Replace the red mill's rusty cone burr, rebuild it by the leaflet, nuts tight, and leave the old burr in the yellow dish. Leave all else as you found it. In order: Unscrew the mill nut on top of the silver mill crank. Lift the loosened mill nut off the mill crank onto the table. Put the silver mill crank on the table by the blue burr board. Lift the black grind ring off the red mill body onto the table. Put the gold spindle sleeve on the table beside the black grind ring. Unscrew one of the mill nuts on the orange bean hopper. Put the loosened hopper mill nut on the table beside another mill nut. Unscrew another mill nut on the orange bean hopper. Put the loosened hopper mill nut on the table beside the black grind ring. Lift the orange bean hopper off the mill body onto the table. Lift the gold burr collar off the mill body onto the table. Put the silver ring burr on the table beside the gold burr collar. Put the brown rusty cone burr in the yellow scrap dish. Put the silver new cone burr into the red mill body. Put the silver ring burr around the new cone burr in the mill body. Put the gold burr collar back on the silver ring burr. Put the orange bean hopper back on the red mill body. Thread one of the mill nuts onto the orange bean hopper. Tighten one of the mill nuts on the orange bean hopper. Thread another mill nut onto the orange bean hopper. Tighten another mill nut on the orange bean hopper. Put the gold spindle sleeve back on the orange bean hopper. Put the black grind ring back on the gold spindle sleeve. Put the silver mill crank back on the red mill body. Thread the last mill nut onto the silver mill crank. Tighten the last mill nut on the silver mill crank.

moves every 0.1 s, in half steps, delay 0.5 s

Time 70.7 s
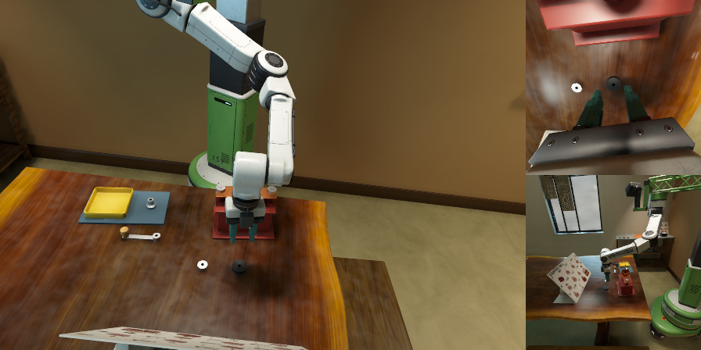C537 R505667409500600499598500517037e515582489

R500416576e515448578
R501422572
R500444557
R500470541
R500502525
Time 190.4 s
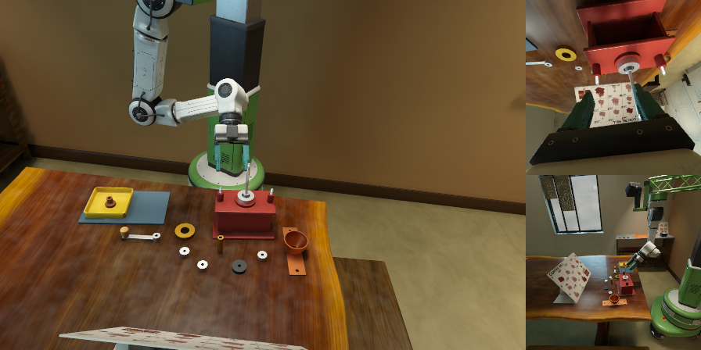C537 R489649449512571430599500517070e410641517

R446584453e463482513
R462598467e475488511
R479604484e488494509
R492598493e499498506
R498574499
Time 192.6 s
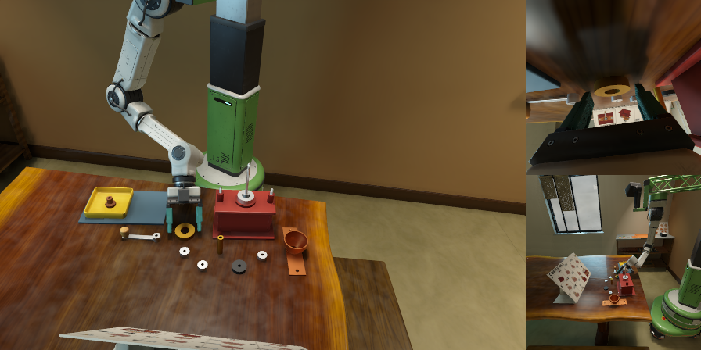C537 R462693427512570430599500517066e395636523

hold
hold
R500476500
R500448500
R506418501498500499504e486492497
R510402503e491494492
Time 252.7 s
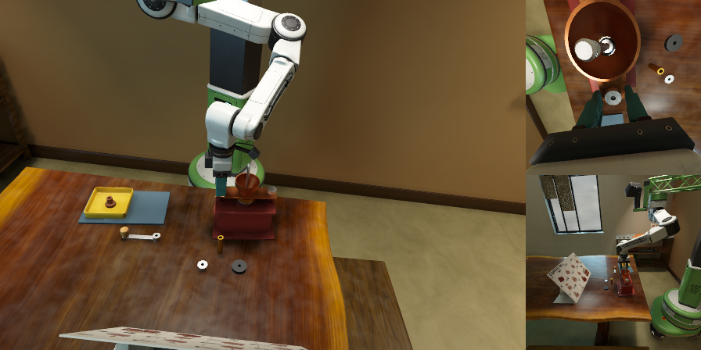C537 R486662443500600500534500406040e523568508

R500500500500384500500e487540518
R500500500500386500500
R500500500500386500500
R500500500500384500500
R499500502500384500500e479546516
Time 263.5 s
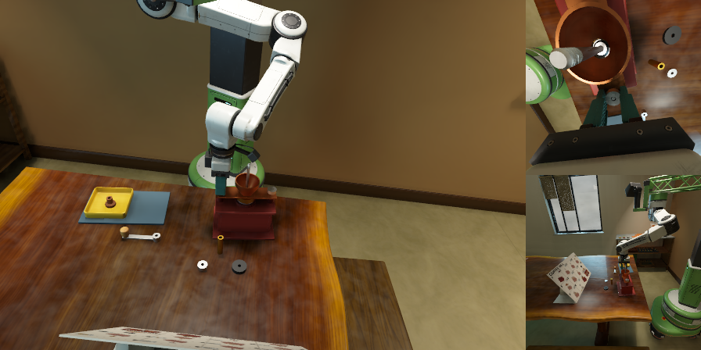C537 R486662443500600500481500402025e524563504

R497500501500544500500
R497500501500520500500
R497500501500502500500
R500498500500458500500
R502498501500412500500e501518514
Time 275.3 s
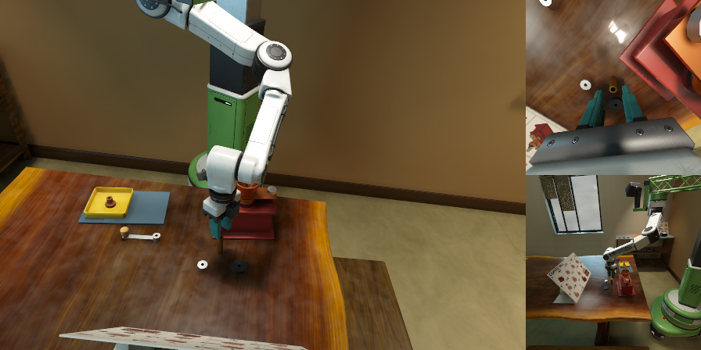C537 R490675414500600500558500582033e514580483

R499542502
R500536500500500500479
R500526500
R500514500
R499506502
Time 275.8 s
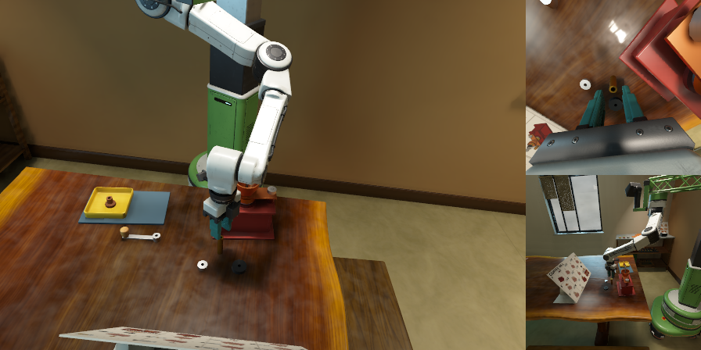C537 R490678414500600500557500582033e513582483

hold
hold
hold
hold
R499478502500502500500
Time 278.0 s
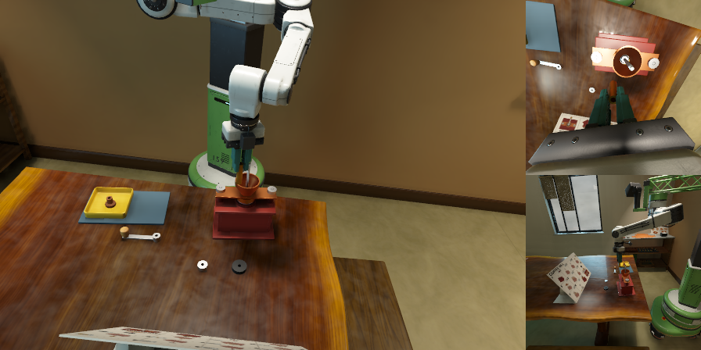C537 R500629436500600500595500530015e525545513

R502516501
R500506500
hold
hold
hold
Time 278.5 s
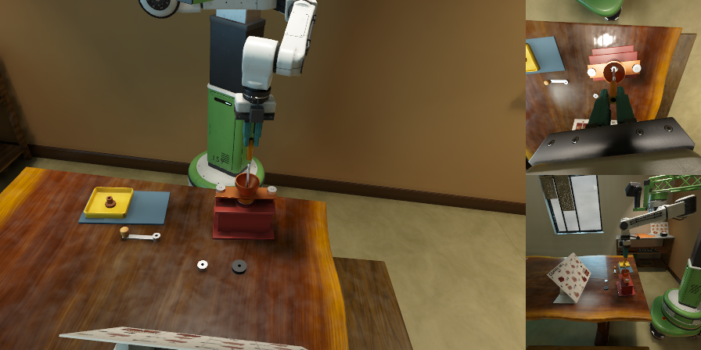C537 R505621444500600500599500517015e525542521

R500502500
R500506500
R500508500
R500508500
R500510500
R500510500
R499510502
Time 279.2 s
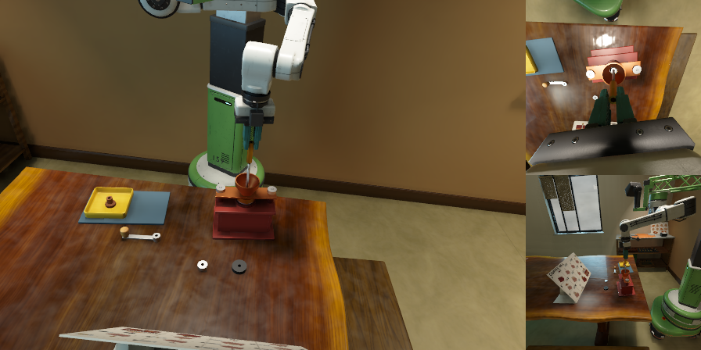C537 R505623444500600500599500517015e525543521

R499508502
R500508500
R500510500
R500510500
R500510500e501500503
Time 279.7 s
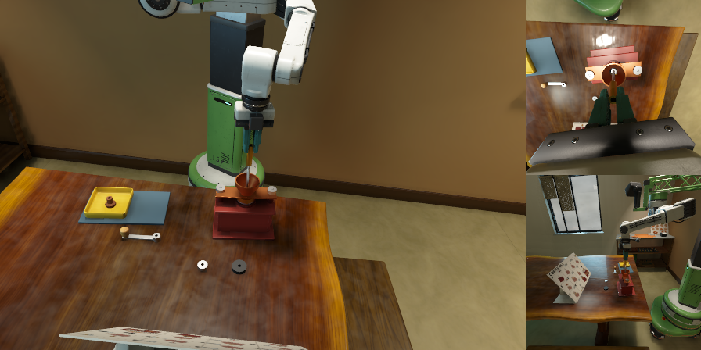C537 R505626444500600500599500517015e525545521

Re500500500
R500498500
hold
hold
hold
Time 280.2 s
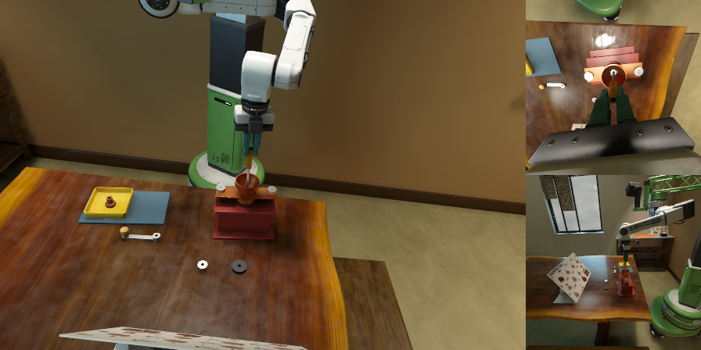C537 R505628444500600500599500517015e525546520

R500500500
hold
hold
R499500497
R500502496
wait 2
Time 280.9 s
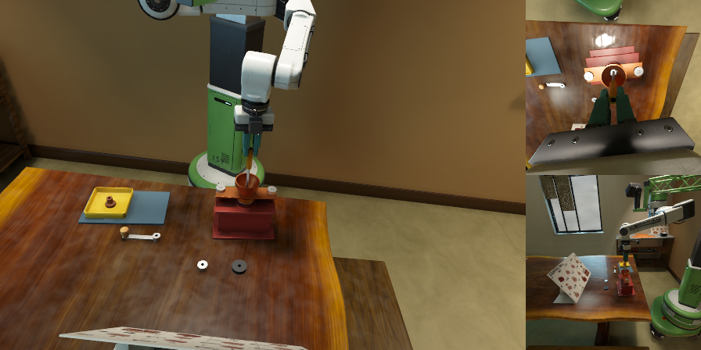C537 R505629444500600500599500517015e525546520

R500500500
R500500504
R498500508
R498498508
hold
hold
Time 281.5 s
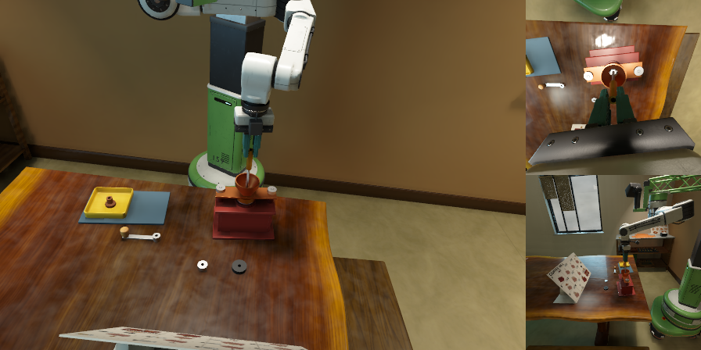C537 R505629444500600501599500517015e525546520

R501498498
R500500496
hold
hold
R500502500497500501500
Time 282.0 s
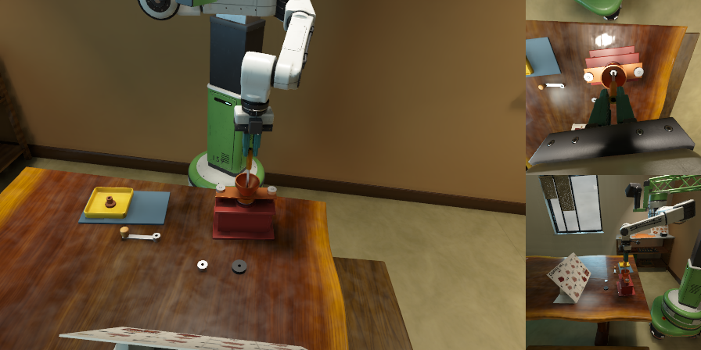C537 R505629445500600500599500517015e525546521

R500516500
R500536500
R500554500
R500562500
R500564500e499534486
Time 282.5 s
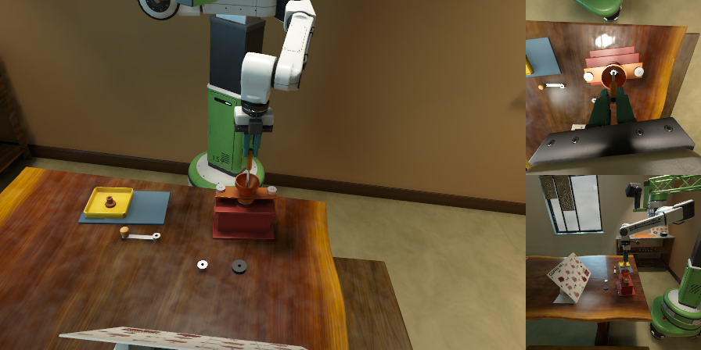C537 R505629444500600500599500517015e525547520

R500560500
R500548500
R500536500
R500526500
R500516500
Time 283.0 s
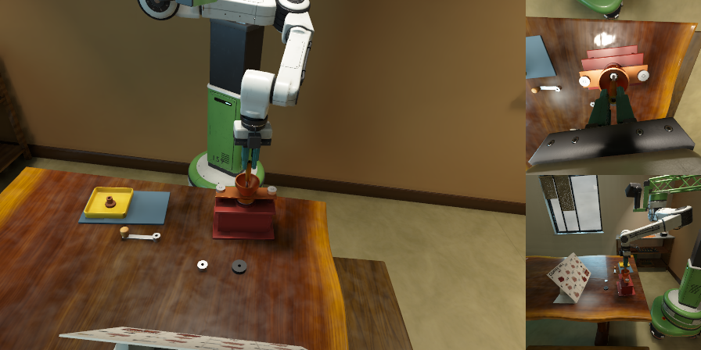C537 R505643444500600500599500517015e525555519

R500506500
hold
hold
R499500502500500500517
hold
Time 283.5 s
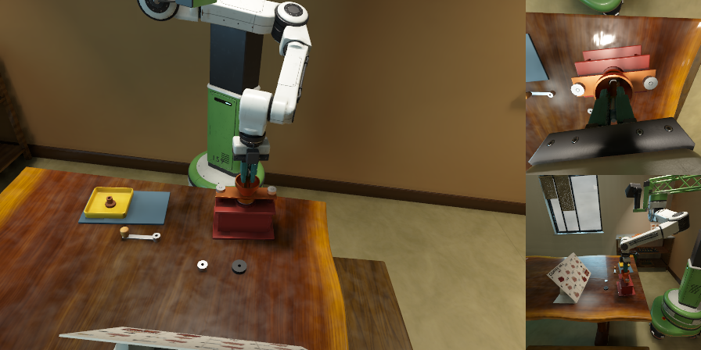C537 R505652444500600500599500517015e525561518

hold
R500500500
hold
hold
hold
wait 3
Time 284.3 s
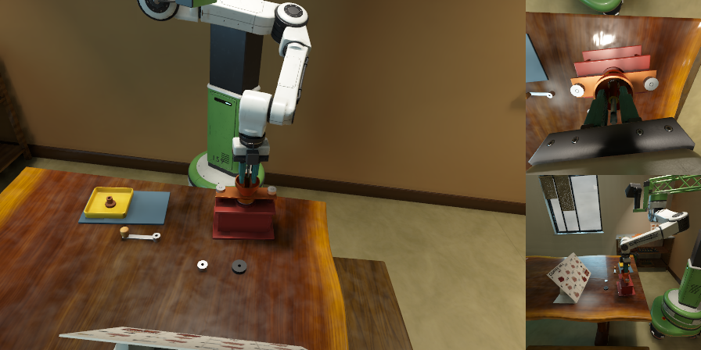C537 R505652444500600500599500517032e525561518

R500476500
R499452497500500500503
R500444491
R500454479500500500508
R500484459e499492461
R500518440500500500506e497512436
R500548424
R500562419500500500507
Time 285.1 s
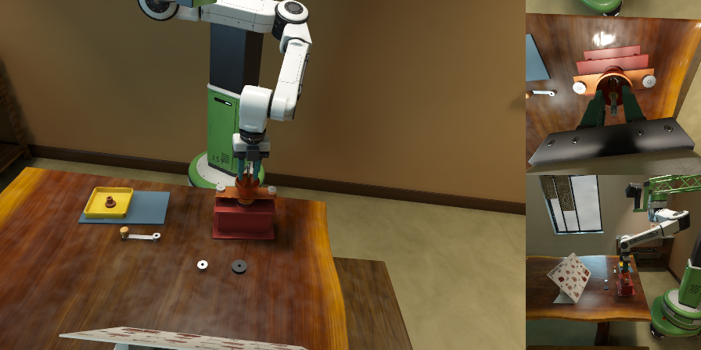C537 R505646444500600500599500517032e525557518

R501564418
R501568418500500500503
R499570417
R500572419e461550418
R501580429e458550425
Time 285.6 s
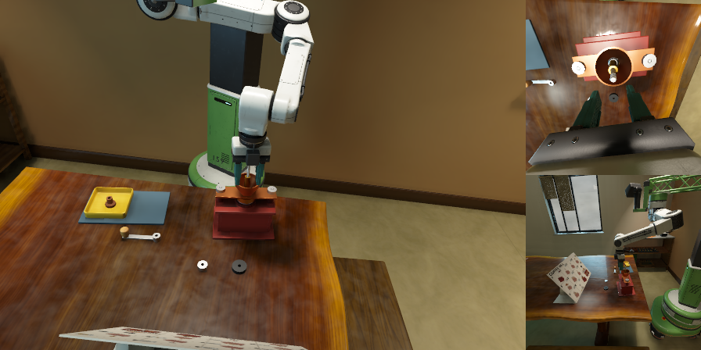C537 R505649430500600500599500517050e524562502

R502588444
R500592463
R501584478
R501564489
R500542496
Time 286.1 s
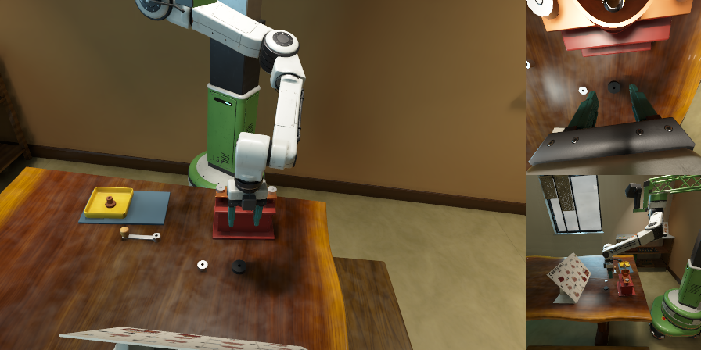C537 R504667408499600501599501517056e514576481

R501518498
R500506500
hold
hold
hold
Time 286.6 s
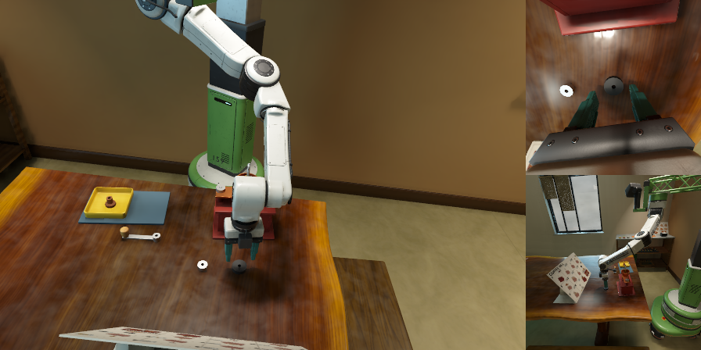C537 R505687401499600501599501517056e505589473

R502514501
R502528501
R498532499
R498526499500500500477
R500518500
R499510502
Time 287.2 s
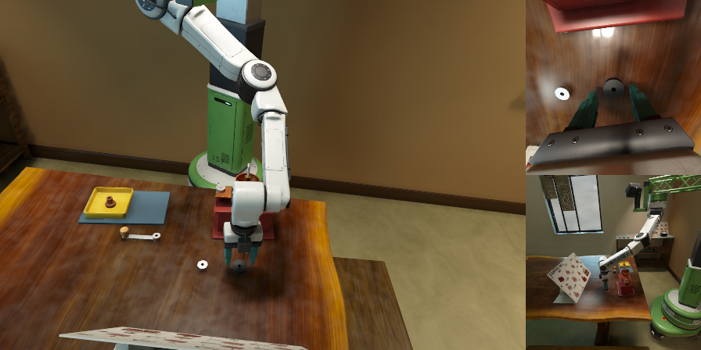C537 R505690401500600500599500517056e504590473

R500504500
hold
hold
hold
R500500500500500500492
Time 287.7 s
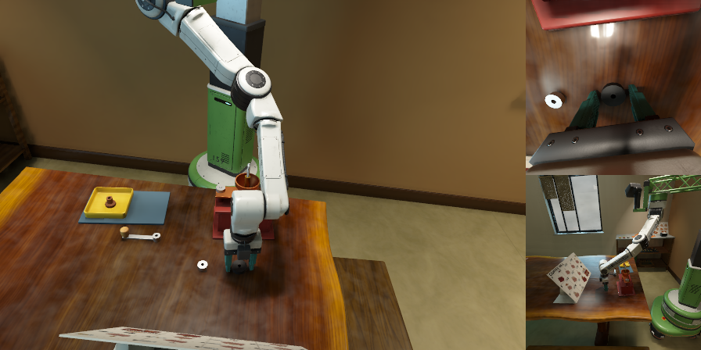C537 R505696401500600500599500517044e501594471

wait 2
R499476502e514478503
R501450503
R502422508
R498408515500500500500
R500398525e549432539
R501396535e547430543
R499400546e543432550
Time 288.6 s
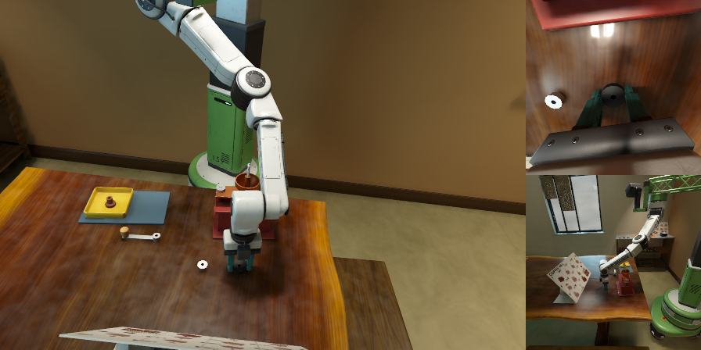C537 R504693401500600500599500517040e504590472

R500406553e539438557
R499412562e535440564
R500416569
R499416571
R500418573
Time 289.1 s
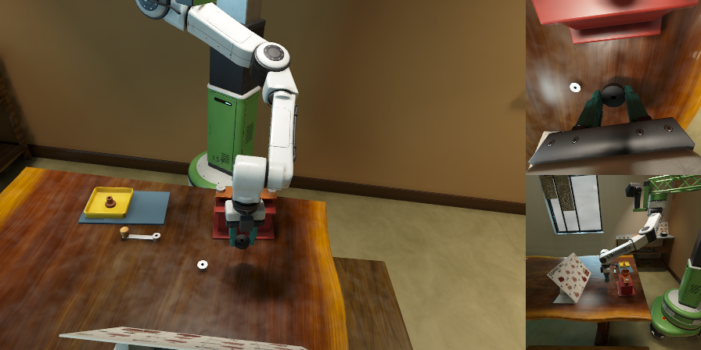C537 R505668407500600499599500517040e516574483

R500420573e515438571
R500422573e511438573
R498430568502500501500
R500444560
R498478547
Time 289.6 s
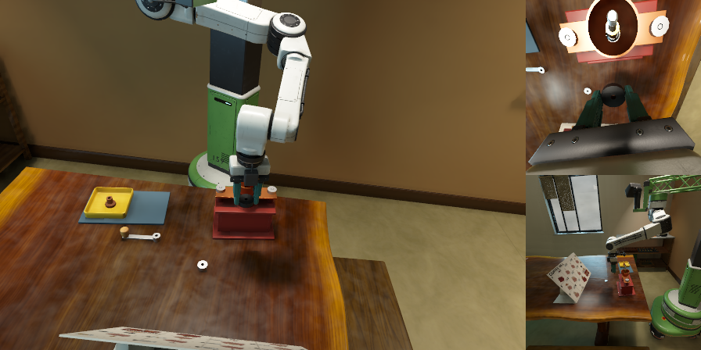C537 R505646424500600499599500517040e524559502

R500508532
R499528518
R501528507
R499518502
R500506500
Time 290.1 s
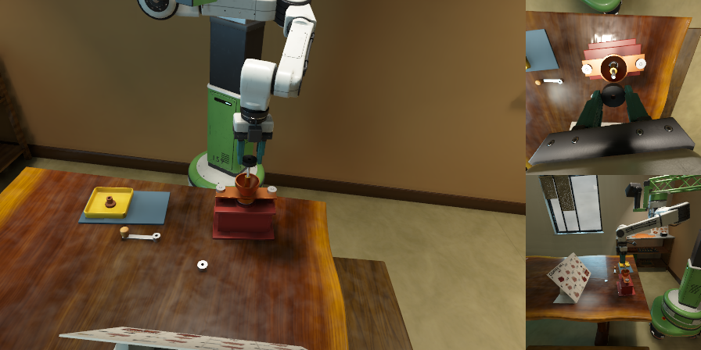C537 R505629441500600500599500517040e525548519

hold
hold
hold
R500502500
R500506500
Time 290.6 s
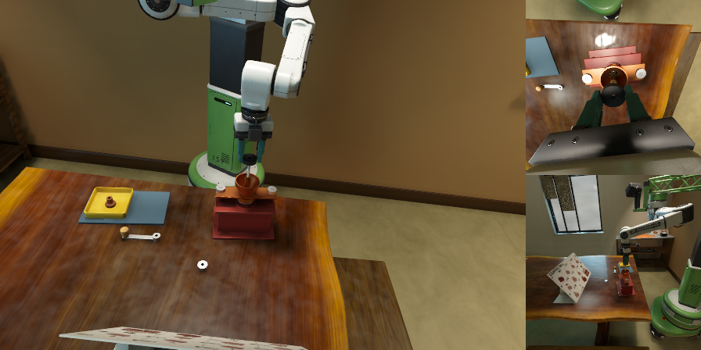C537 R505634444500600500599500517040e525551520

R500510500
R500510500
R500510500
R500510500
R500510500
R500510500
R500510500
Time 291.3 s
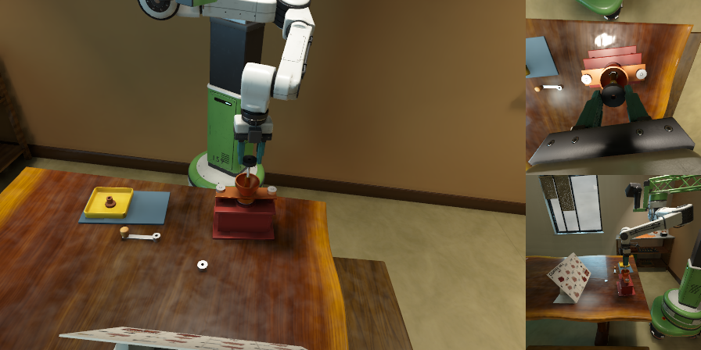C537 R505636444500600500599500517040e525552520

R499512502
R499512502
R500510500
R500510500e499500493
R500510500
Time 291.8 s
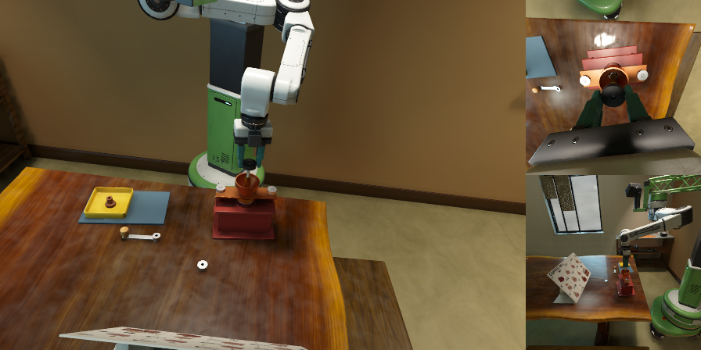C537 R505639444500600500599500517040e525554520

R500510500
R500510500
R500510500
R500510500
R500510500
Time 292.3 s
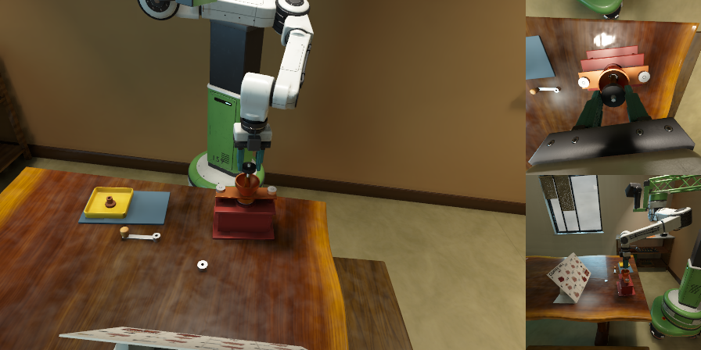C537 R505642444500600500599500517040e525555519

R500510500
R500510500
R498510499
R498508499
hold
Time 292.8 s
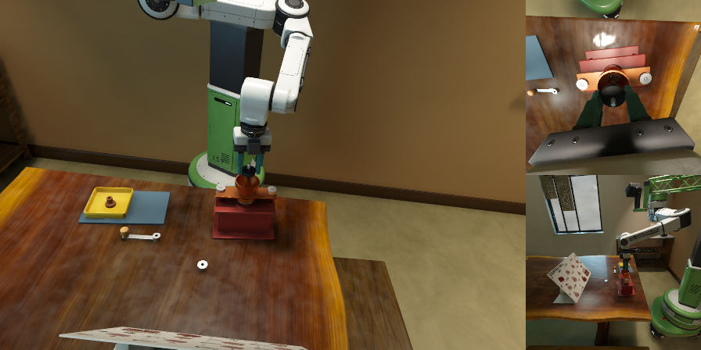C537 R505645444500600500599500517040e525557519

hold
R499500502500500500515
hold
hold
hold
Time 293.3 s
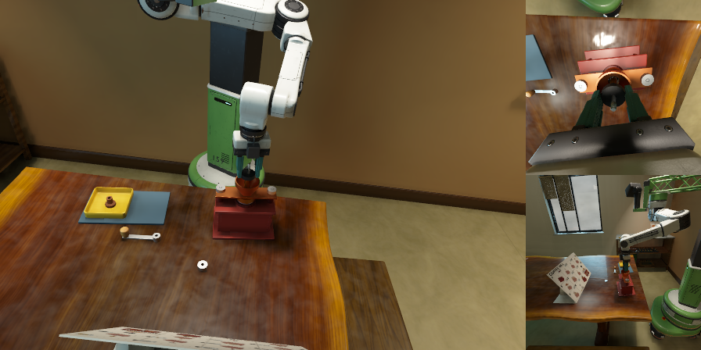C537 R505647444500600500599500517040e525559518

hold
R500500500
hold
hold
R500474500
R498450499500498500497
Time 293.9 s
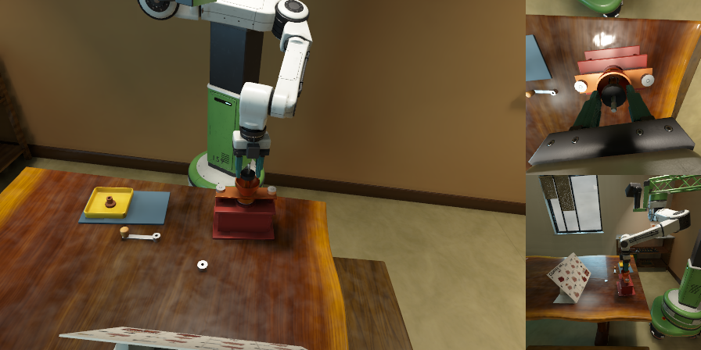C537 R505647444500600500599500517054e525559518

R489430496500492500500
R475430491500486500500e501456489
R451454481500474500500e500470468
R430488474500464500494
R417522469500458500500
R413540467500454500497
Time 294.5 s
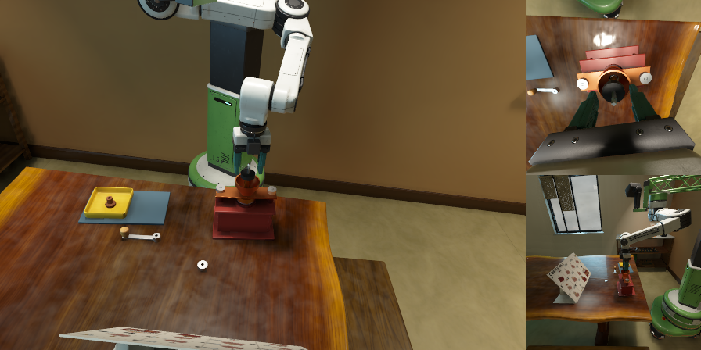C537 R504641444500600500598500518055e525554519

R410552465500450500500
R410552465500448500496
R410550465499450502500e476550417
R410552465499450502500
R411554466500450500500
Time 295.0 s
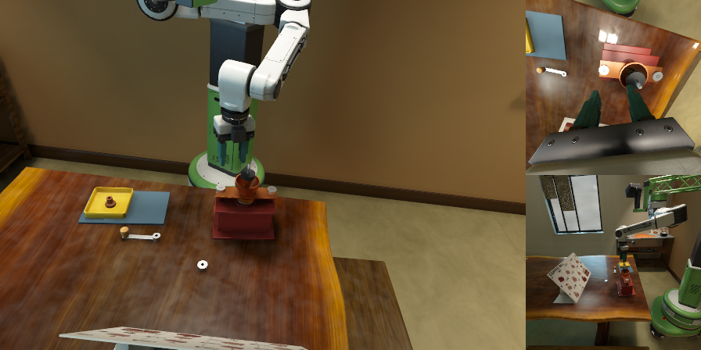C537 R488636438500600500589500545043e525555506

R413558467500450500500
R420564471500450500500
R428574473500450500500
R441586478498450499500e452574463
R453594482497450501500e456570477
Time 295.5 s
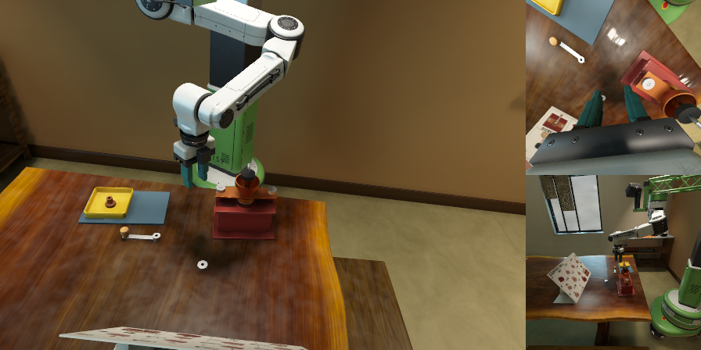C537 R465650429500600500560500580039e518569485

R470592488497460501500e461568492
R483586493500472500500e468558500
R492564498500484500500
R497542498
R500520500
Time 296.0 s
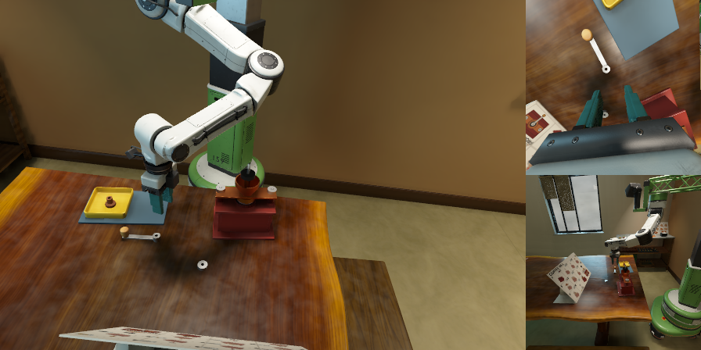C537 R446669422500600500519499598039e505588473

hold
hold
hold
hold
R502516501
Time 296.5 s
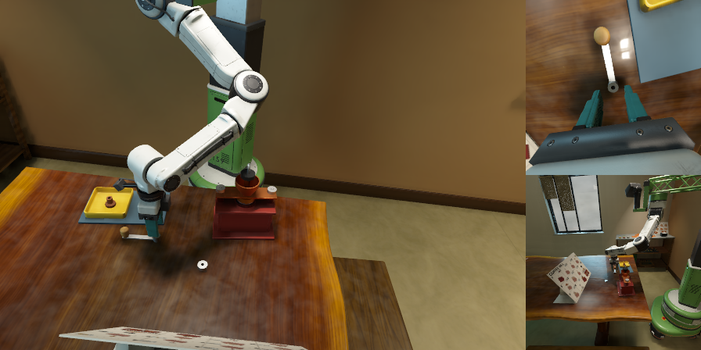C537 R442687421500600501500499600039e499598473

R502532501
R500538500
R498532499500500500476
R500522500
R500514500
hold
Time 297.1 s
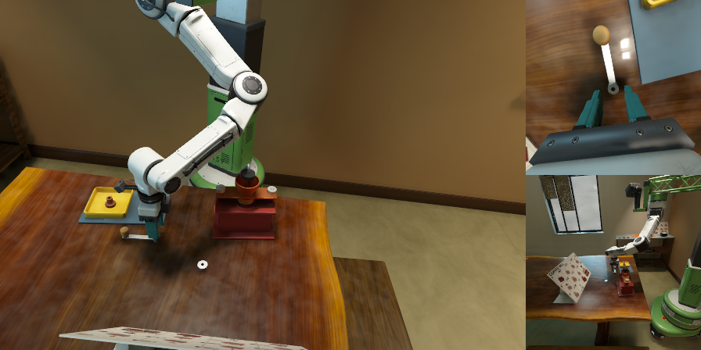C537 R443689421500600500501500600039e498600473

hold
hold
hold
hold
hold
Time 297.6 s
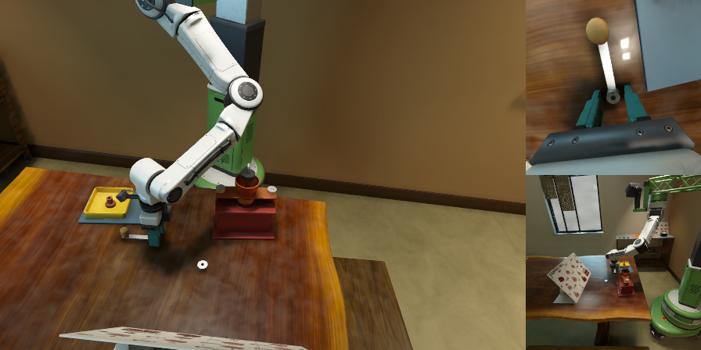C537 R443696421500600500500500600038e496603474

R499498502500500500494
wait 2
R500500500
R500496500
R502476501500502500500e511484497
R503452502500504500500e520470498
R513428505499516502500e534452501
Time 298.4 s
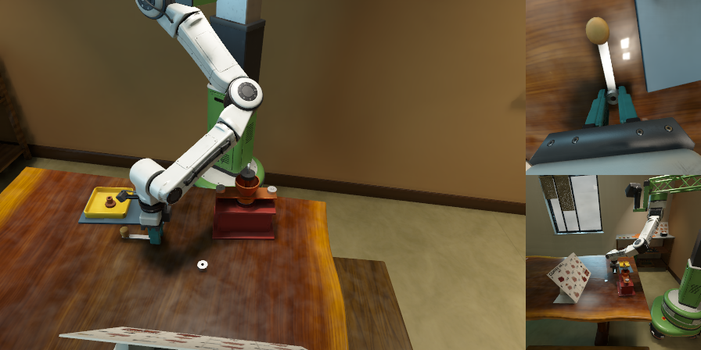C537 R443696421500600500500500600021e496603474

R525412509499530502500
R541408517502542501500
R553414521502548501500
R564424525501552503500
R574430528501552503500e549424547
R577434530502552501500e546420549
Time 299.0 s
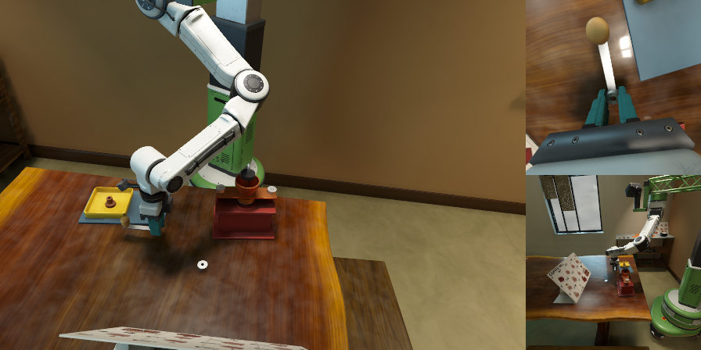C537 R446682422500600499512501599021e503594474

R577436530502552501500
R579436531502552501500
R579436531502552501500
R579436531502552501500
R577436530502552501500
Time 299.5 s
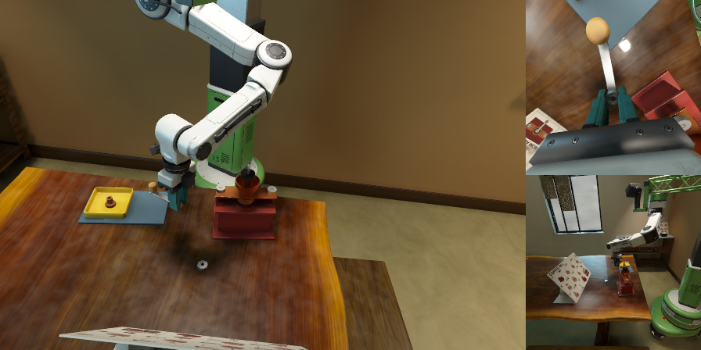C537 R463662428499600500555500584021e516574484

R579436531502552501500
R577438530503552499500
R575440529503548499500e504448553
R569444528503542499500e501452547
R557464521502530501500e501470539
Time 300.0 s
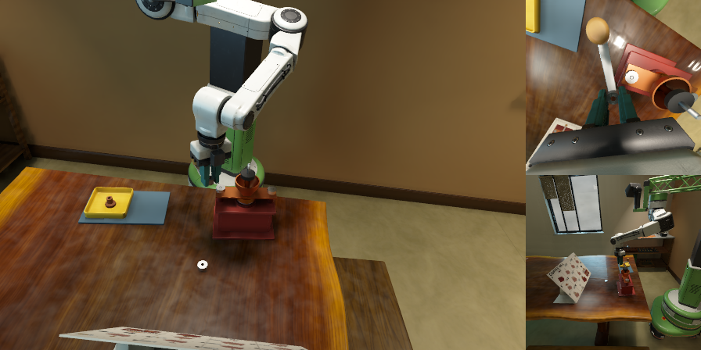C537 R483645436498600502587500549021e524557501

R542486515502518501500
R525512509
R509522505
R501518503
hold
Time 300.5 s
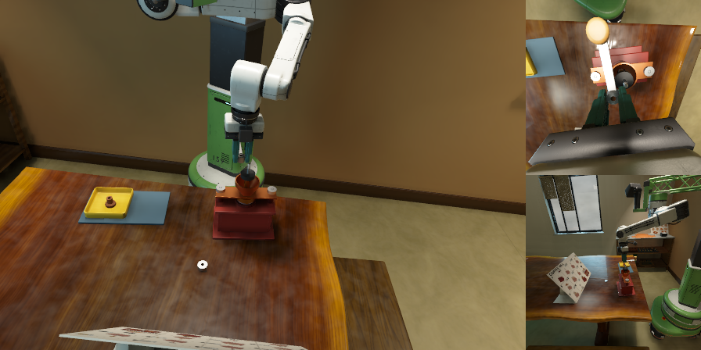C537 R502631443499600504599500512021e525545515

hold
hold
hold
R500500500
R500504500
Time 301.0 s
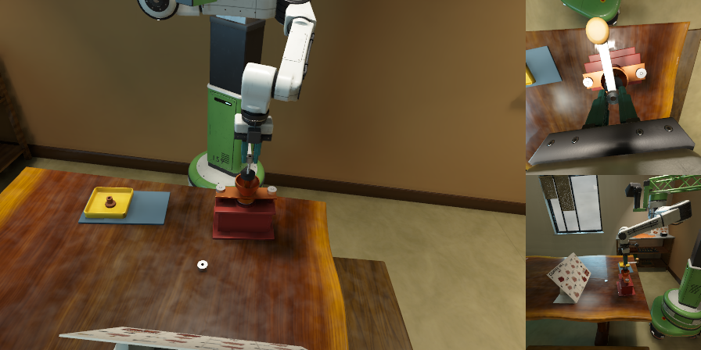C537 R505634444499600505600500509021e525547516

R500508500
R500510500
R500510500
R500510500
R500510500
R500510500
R499510502
R499510502
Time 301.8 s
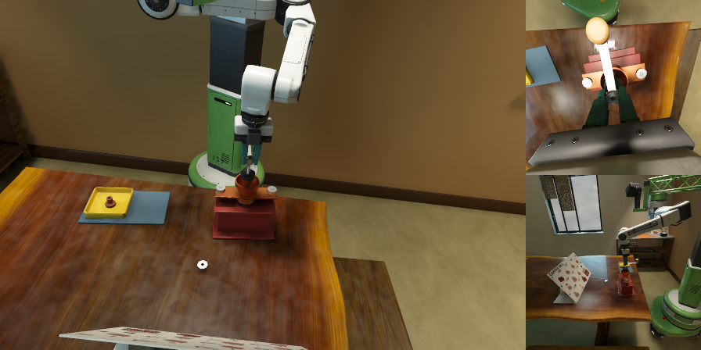C537 R505636444499600505600500509021e525549516

R500510500
R500510500
R500498500
hold
hold
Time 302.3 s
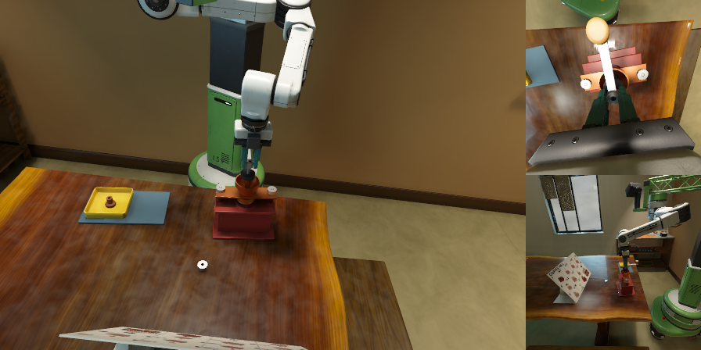C537 R505639444499600505600500509021e525551516

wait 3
R499502497
R500504496
R500502496
hold
R501498498
R499498502
R499498506
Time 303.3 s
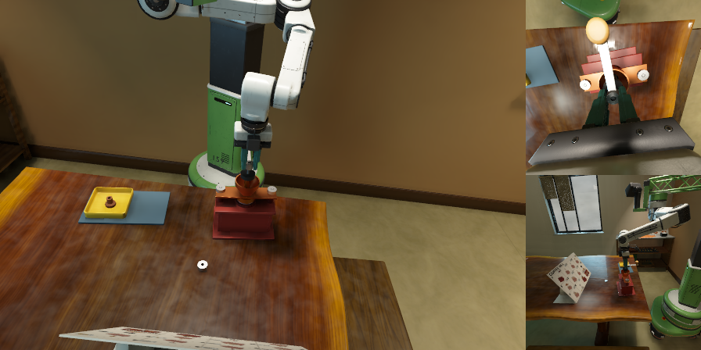C537 R505640444499600505600500509021e525551515

R500500509
R499500506
R500500504
R499500502
R500500500
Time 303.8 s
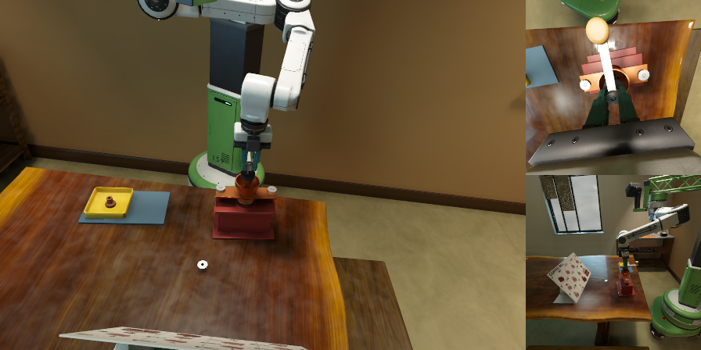C537 R505640444499600505600500509021e525551516

hold
hold
hold
R500502500
R500506500
